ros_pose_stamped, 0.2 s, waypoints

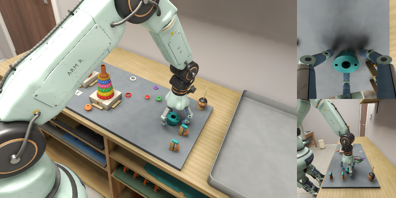R 481 -170 42, 0 0 -100, -75 -66 0, 74, tips 0 -45 147, 39 23 146, -39 23 146. Base. Camera -107 -354 678, 66 35 -67, 52 -85 7
pose: {position: {x: 0.4812, y: -0.1700, z: 0.0421}, orientation: {x: -0.911, y: 0.412, z: -0.001, w: 0.001}}
gripper: {position: 0.0740}
thumb: {thumb_x: 0.0000, thumb_y: -0.0449, thumb_z: 0.1469}
index: {index_x: 0.0387, index_y: 0.0229, index_z: 0.1463}
middle: {middle_x: -0.0390, middle_y: 0.0227, middle_z: 0.1465}
base: {forward: 0.0000, left: 0.0000, turn_left: 0.000}

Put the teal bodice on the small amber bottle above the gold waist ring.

pose: {position: {x: 0.4814, y: -0.1700, z: 0.0430}, orientation: {x: -0.911, y: 0.411, z: -0.001, w: 0.001}}
gripper: {position: 0.0608}
thumb: {thumb_x: 0.0000, thumb_y: -0.0369, thumb_z: 0.1399}
index: {index_x: 0.0277, index_y: 0.0159, index_z: 0.1323}
middle: {middle_x: -0.0290, middle_y: 0.0168, middle_z: 0.1335}
base: {forward: -0.0001, left: 0.0000, turn_left: 0.000}
